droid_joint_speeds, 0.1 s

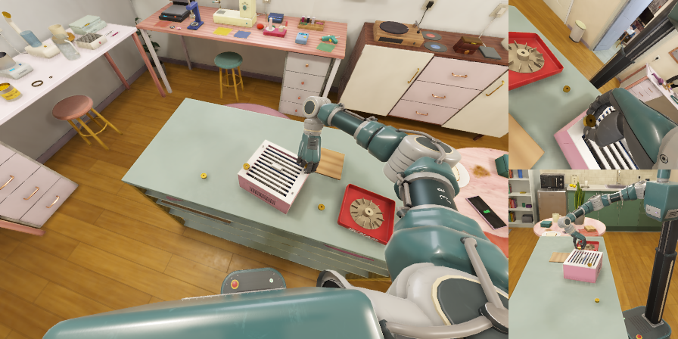R joints 64 41 -79 66 96 -106 -143, 491 -252 136, 1 0 -100, -98 19 0, 19, tips 15 28 124, 24 63 126, 6 62 125, -10 42 59, -22 41 53. Torso joints 831. Base. Head -5 58. Camera 123 -10 738, 53 -4 -85, -9 -100 0

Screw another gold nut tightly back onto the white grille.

[-0.01, -0.01, 0.00, -0.01, 0.00, 0.00, 0.00, 0.96, 0.000, 0.000, 0.000, 0.000, 0.000, 0.000, 0.000, 0.000, 0.000, 0.000, 0.000, 0.000, 0.000, 0.000, 0.000, 0.000, 0.000, 0.000, 0.00, 0.00, 0.00]
